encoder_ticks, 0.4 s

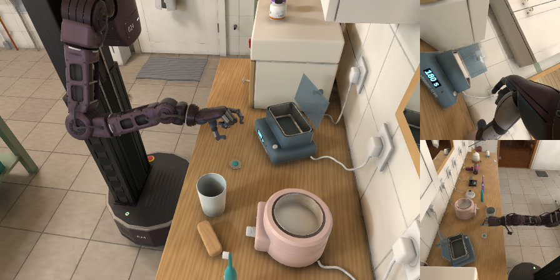R joints -14 26 3 120 4 -26 -4, 478 -259 149, 70 -24 -67, 70 35 61, 37, tips 13 5 95, 13 74 96, 5 36 62, -9 34 55, -18 33 50. Torso joints 741. Camera 560 -892 753, -17 69 -71, 98 18 -6
1888,2338,2079,3415,2096,1757,2008,37,13,5,95,13,74,96,5,36,62,-9,34,55,-18,33,50,741

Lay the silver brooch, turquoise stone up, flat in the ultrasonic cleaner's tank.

1856,2165,2145,3488,2049,1641,2134,37,13,6,96,13,74,96,5,36,63,-9,34,55,-17,33,50,741
